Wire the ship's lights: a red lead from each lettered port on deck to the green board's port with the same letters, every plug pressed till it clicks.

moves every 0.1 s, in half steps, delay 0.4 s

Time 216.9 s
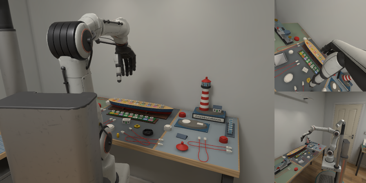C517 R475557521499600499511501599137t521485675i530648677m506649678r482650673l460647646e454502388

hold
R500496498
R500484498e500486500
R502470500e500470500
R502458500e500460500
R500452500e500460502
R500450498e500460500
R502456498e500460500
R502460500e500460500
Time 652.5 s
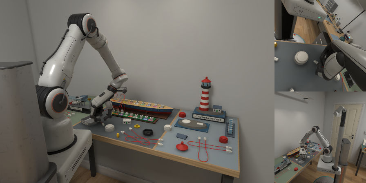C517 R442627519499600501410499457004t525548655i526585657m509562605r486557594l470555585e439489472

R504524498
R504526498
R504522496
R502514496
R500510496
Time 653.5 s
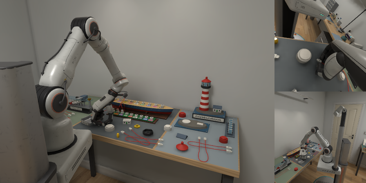C517 R442633519498600501410499457003t525549655i525584656m509562605r486557594l470555585e441492475

R502504498t500504500i500496501
Rt501500499i500499500r500500499
Rt501502498i500497499m500500497r500501497l500501497
Rt501504497i501495498m500500495r500500496l501500496
Rr500500496l501501496
Rt501505498i501495498m500500495r500500496l501501496
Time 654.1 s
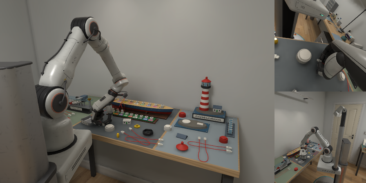C517 R442633519498600500410499457000t524552655i526582656m509561605r486557594l470555585e441492475

Rm500500496r500500496l501501496
Rm500500496r500501496
Rm500500496r500501496l500501497
Rm500500496r499501496l500501497
Rm500500496r499501496l500501497
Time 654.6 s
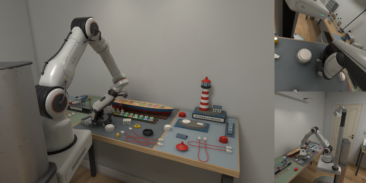C517 R442633519498600501410499457000t525552654i526581655m509562599r486557588l470557579e441493475

Rm500501496l500501497
hold
Rt500505498m500502498r500502498l500501499
hold
hold
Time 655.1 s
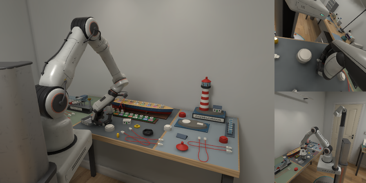C517 R442633519498600501410499457000t525552654i526581655m509562592r486558582l470558574e441493475

R500492498r499502499
R500482498
R500466498
R500458498
R500472498
hold
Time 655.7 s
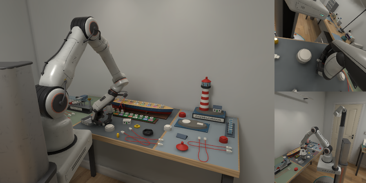C517 R443632519499600501410499457000t524553654i526581656m509564589r486561579l469559572e441492475

R500500498
hold
R500494500
R494474502504498498500
R488450505510496495500
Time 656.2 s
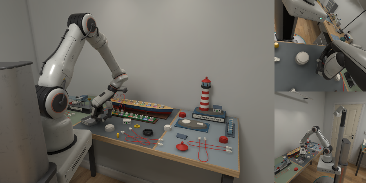C517 R443626519499600501410499456000t524553654i526581656m509564589r485561579l469560572e439489471

R485428507512500493500
R483414511513508491500
R479402518511522491500
R480392524512536493500
R489392533510550495500
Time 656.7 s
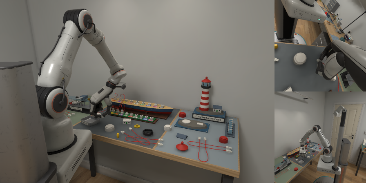C517 R441619520501600505411504455000t524553654i526581656m509564589r485561579l469560572e437485467

R495402539506558500500
R501410544502562504500
R506416546501562508500
R508420548501564514500
R512426545501562516500
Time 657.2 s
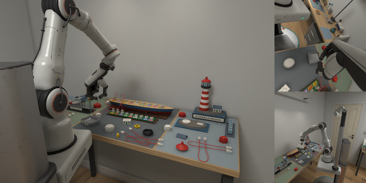C517 R438591528513598513402515487000t524553654i526581656m509564589r485561579l469560572e426473447

R522438546499560518500
R534446554496560520500
R549474556492556525500
R562502555490556525500
R575522556488554527500
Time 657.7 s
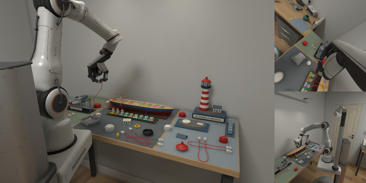C517 R439569540508600505411505545000t524553654i526581656m509564589r485561579l469560572e424470438

R583530558488552527500
R589536561492544521500
R589542563497534512500
R581556558498520506500
R570572551498508502500
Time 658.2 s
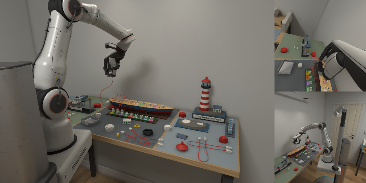C517 R454566556484599496447495585000t524553654i526581656m509564589r485561579l469560572e432474448

R553594542496504502500
R535608531496502502500
R522604522496500502500
R519592517496500502500
R515580513496500502500
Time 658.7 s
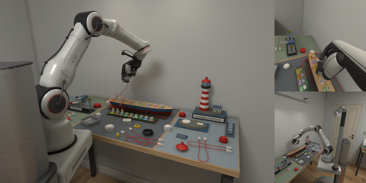C517 R476581572472596495468495595000t524553654i526581656m509564589r485561579l469560572e448488465

R511568511498500500500
R509552507
R506536504500500500500
R502518502
hold
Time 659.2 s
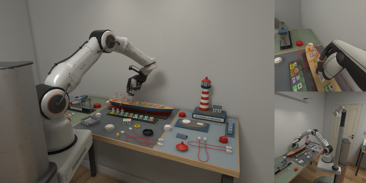C517 R481607577467594490468499595000t524553654i526581656m509564589r485561579l469560572e459506477

R498498498
hold
hold
R498506496
R496514496
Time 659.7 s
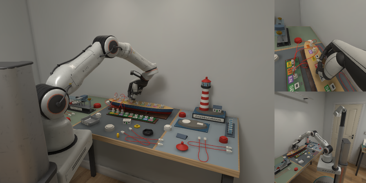C517 R483613579467594489468500595000t524553654i526581656m509564589r485561579l469560572e462512480

R496514498
R498508498
R500504498
R500508498
R500512498
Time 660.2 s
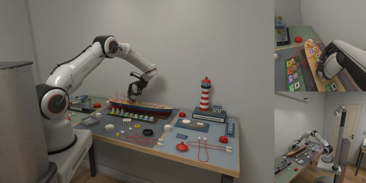C517 R482616578467594489468500595000t524553654i526581656m509564589r485561579l469560572e462512480

R502512498498500502500
R502512498495500512500
R502510498490500525500
R502510498488500531500
R502510498488500531500
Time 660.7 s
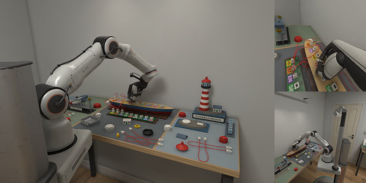C517 R482617578467594490468499595000t525553653i526581655m509564589r485561579l469560572e462513481

R500510498488500531500
R498510496488500531500
R498510494492500521500
hold
hold
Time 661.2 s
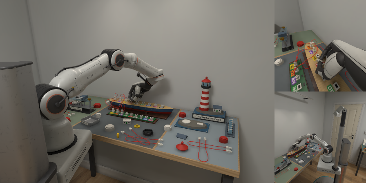C517 R482617579447583483468500595000t525552653i526580655m509564589r485561579l469560572e468528484

hold
R496500496
R496494496
R496484496
R498474496
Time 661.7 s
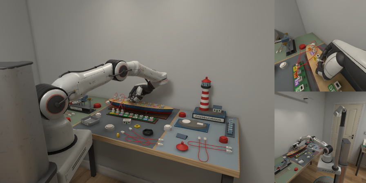C517 R482617578438576479469500595000t525553653i526581655m509564589r485561579l469560572e472541486

R500460496504500498500
R502452498508498495500t502505499i501495498
R508444499521494488500
R512442499535490479500
R516446497544486473500
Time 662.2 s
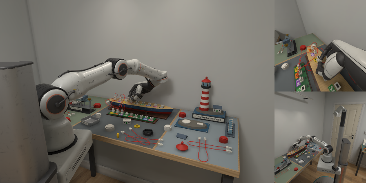C517 R482613578438575479468500595000t524552654i526581656m509564589r485561579l469560572e472539486

R516458497548484466500
R514470497547482460500
R514478497543482459500
R514488497541480455500
R514494499538480453500
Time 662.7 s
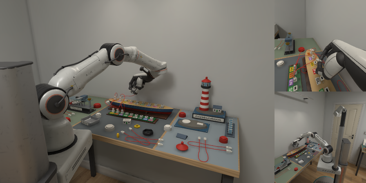C517 R486600579454589499459480589000t525552655i526581656m509564589r485561579l469560572e469521480

R512502499536478451500
R512510499532478447500
R512520499528478446500
R514528499524476446500
R514542499517478455500
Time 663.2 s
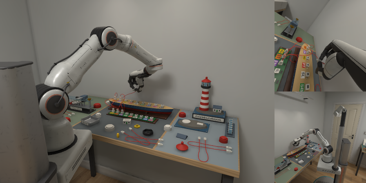C517 R493597581491595531433471569000t525552655i526581656m509564589r485561579l469560572e462503472

R512550501511482463500
R508550501504490480500
R504538500500496494500
R502520498
hold
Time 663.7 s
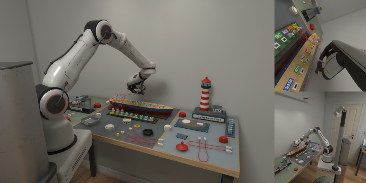C517 R498605582524582553412495548000t525552655i526581656m509564589r485561579l469560572e457496469

hold
hold
hold
hold
hold
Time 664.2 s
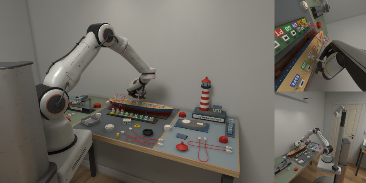C517 R500612583527580554411500545000t525552655i526581656m509564589r485561579l469560572e459499471

R498496498
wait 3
R500508496
R502516496
R502516496
R500508496
R495500492
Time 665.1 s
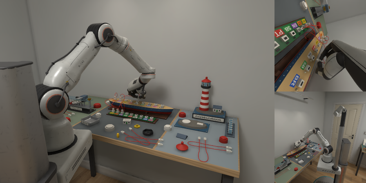C517 R500612583527580554411500545000t525552655i526581656m509564589r485561579l469560572e459499471

R493492488
R493490487
R493494487
R493494487
R493496485
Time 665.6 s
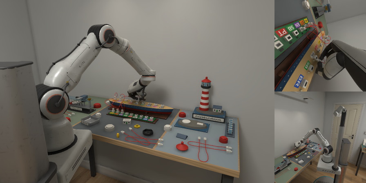C517 R500615582527580554411500545000t525552655i526581656m509564589r485561579l469560572e459500472

R493498488
hold
hold
hold
R500496500t501511495i502489494m500499502r500499502l501499501
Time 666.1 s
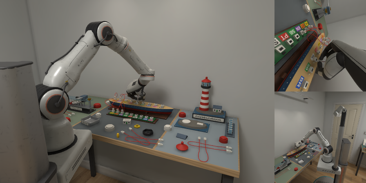C517 R498613578527580554411500545000t525552655i526581656m509564589r485561579l469560572e458497469

R502492502t502520490i504481489l501499502
R500484502t503525486i505477485m500500501r500500501l501499501
R498474500500498498500m500501499r500501499l500500499
R496464500502498498500i505477485
R490456501504500498500m500500499l500501499
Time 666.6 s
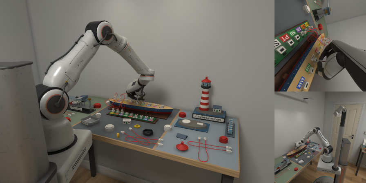C517 R498613578527580554411500545000t525553655i526581656m509564590r485561580l469559573e458497469

R474446504508500499500r500501499
R453440510512498501500
R429464520515498507500
R414496525513500511500
R425532522507500512500
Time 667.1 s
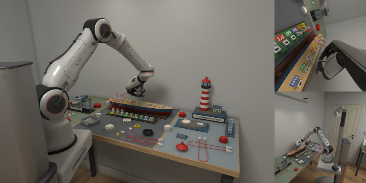C517 R497606579527579555410500544000t525553654i526580656m509564590r486561580l469559573e456494467

R451550514501498512500
R474554506499498508500
R490542503498498504500
R496520498
R500504498500500502500
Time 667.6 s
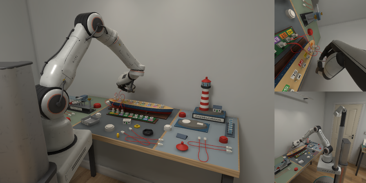C517 R479601585523575563411490544000t525553654i526580656m509564590r486561580l468559572e449489467

hold
hold
R498504498504500500500
R500508496510502499500
R500510496512502499500
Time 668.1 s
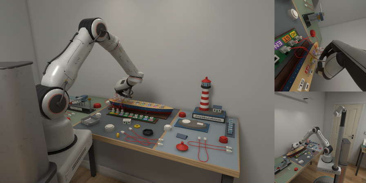C517 R476610586519576562411487543000t525553654i526580656m509564590r486561580l468559572e451494471

R502508498512502499500
R502506498512502499500
R502504496510500499500
R500504498
R498506500
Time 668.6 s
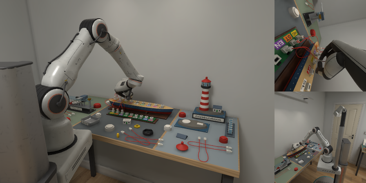C517 R476611586520573566411485543000t525553654i526580656m509564590r486561580l468559572e452495471

R498504498
R500502494
R500502496
R498502500
hold
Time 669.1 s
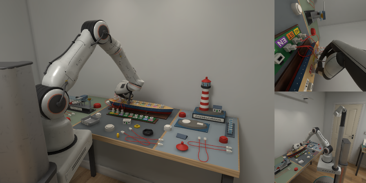C517 R476613586520568570411482543000t525554654i526580656m509564590r486561580l468559572e453496472

R498502496
hold
hold
R500506496500500504500
R500508496
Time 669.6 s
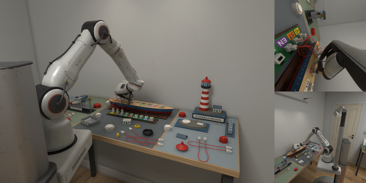C517 R476613586520568570411482543000t524554654i526580656m509564590r486561580l468559572e453496472

R498510496502500504500
R498510496502500504500
R498512496502500504500
R498512498500500504500
hold
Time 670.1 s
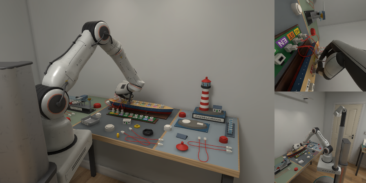C517 R476614586519568570412481543000t524554654i526581656m509564590r486561580l468559572e454497473

hold
R498512498500500502500
R498514498
R498516498500500502500
R498516498500500502500
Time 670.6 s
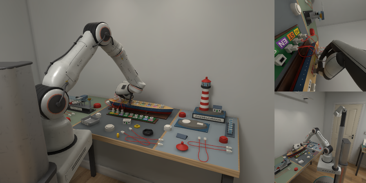C517 R476614586517568572412477542000t523554654i526581656m509564590r486561580l468559572e455498473

R498516498500500502500
R496518498500500502500
hold
hold
R496518498
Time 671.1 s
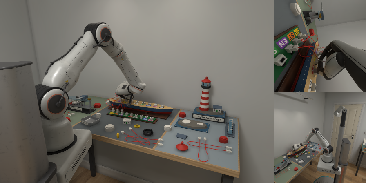C517 R476614586516567572413475542000t523554653i526581656m509564590r486561580l468559572e455499473

R496518498500500498500
R496518498498500498500
R496518498498500498500
R496518498498500496500
hold
hold
